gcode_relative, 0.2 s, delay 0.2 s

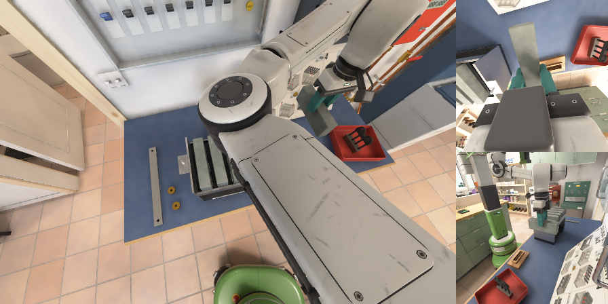R 837 -78 272, 1 1 -100, 27 -96 -1, 34. Camera 502 197 651, 41 1 -91, 3 -100 0

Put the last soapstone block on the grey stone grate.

G91 G1 X-25.9 Y36.0 Z8.7 A0.0 B-0.2 C-0.5 S21.7
